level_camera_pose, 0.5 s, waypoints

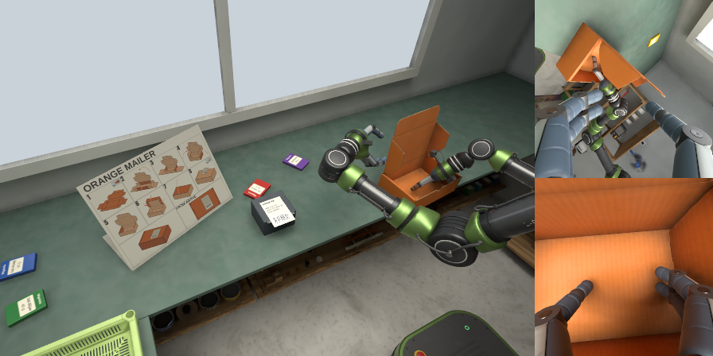R 609 863 895, -18 90 40, 87 -4 49, 86, tips 0 -52 146, 12 50 147, -12 51 146. L 362 631 816, 79 44 42, 1 -70 71, 59, tips 0 39 145, 12 -37 147, -12 -37 146. Base. Camera 1685, 0 68 73, 100 0 0
R652716474482590540587496549086t500500500i500500500m500500500 L590658454579544542501430571059t500500500i500500500m500500500 B500500500

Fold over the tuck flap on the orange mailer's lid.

R653719473484591539587494549083t500501500m500496501 L600658472586520547475437573059
